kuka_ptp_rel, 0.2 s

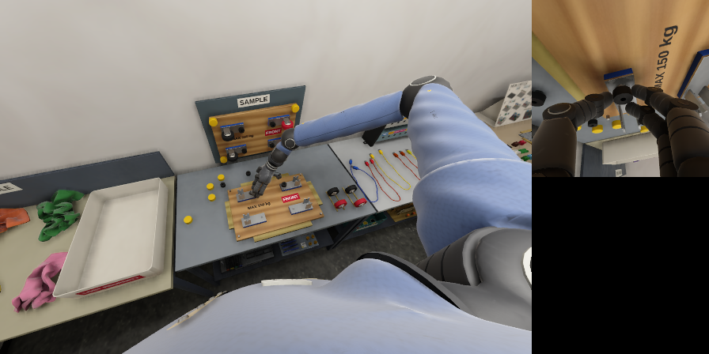R joints 84 41 -119 105 -34 5 -17, 663 -72 63, -6 52 -85, -97 18 17, 22, tips 0 -22 176, 15 25 179, -15 19 177. Torso joints 857. Camera 131 -23 865, 60 -13 -79, -22 -98 0

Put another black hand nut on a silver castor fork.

PTP_REL {A1 1.97, A2 -2.25, A3 -0.86, A4 1.16, A5 -3.75, A6 -3.67, A7 3.21}
GRIP(31.3)
SET_thumb({thumb_x 0.0, thumb_y -3.0, thumb_z 0.0})
SET_index({index_x 0.0, index_y 3.0, index_z 0.1})
SET_middle({middle_x 0.0, middle_y 3.7, middle_z -0.3})
